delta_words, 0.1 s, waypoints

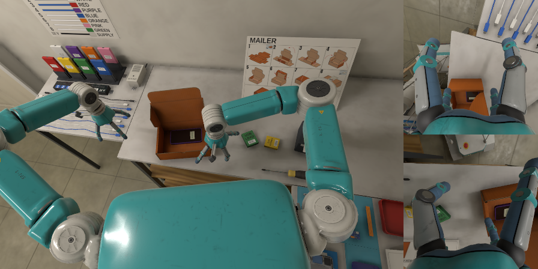R -36 781 360, -1 100 -1, -57 0 82, 92, tips 0 -54 123, 96 0 109, 0 51 124, -96 0 109. L -454 734 460, 0 100 0, -73 0 69, 126, tips 0 73 123, 72 0 123, 0 -73 123, -73 0 123. Base. Camera 1653, -11 87 48, 99 13 0

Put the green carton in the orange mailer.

R right 47 down 6 away 18 cw 5 close 4t500501501i500500500m500497500r500500500 L down 1 tipaway 1t500500500i500500500m500500500r500500500 B499500500
